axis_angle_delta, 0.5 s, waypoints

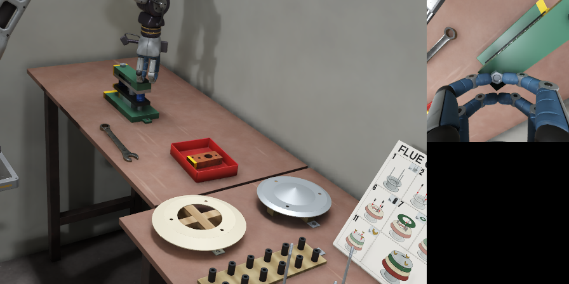R 856 47 979, -1 1 -100, 63 78 0, 13, tips 18 -16 130, 18 14 131, -18 6 128, -18 -7 128. Camera 25 -1435 1650, 54 71 -45, 83 -55 10

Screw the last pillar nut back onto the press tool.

position: -1.9 -0.6 0.0; rotation: 0.00 0.01 -1.00 66.1; gripper: 0.0; thumb: 0.0 0.5 -0.2; index: 0.0 -0.8 -0.4; middle: 0.0 0.1 0.0; ring: 0.0 0.1 0.0
